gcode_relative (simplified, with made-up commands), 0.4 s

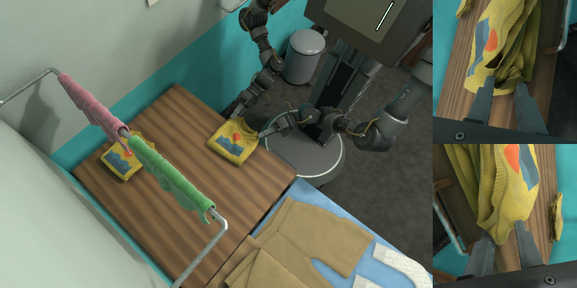R 437 -198 789, 88 2 -47, 47 3 88, 26. L 421 -51 790, 81 -41 -42, -47 -3 -88, 26. Base. Camera 957 272 1882, -30 -35 -89, -73 68 -2

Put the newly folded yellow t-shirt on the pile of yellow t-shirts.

T1 G91 G1 X-5.6 Y-0.5 Z0.6
T2 G91 G1 X-4.6 Y0.1 Z1.0
